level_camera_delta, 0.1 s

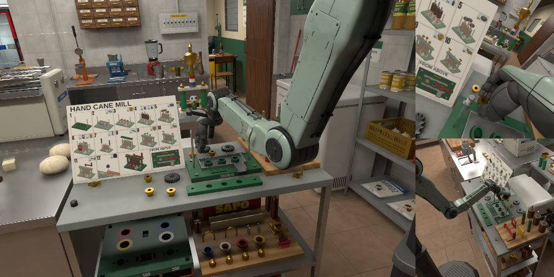R -50 461 1013, -19 98 -2, -13 -1 99, 20, tips 20 35 148, 31 73 150, 8 75 149, -13 51 67. Camera 515, -2 39 92, 100 5 0

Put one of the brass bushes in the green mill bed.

R519494462499494500485t502516496i499492497m500492497r500500500
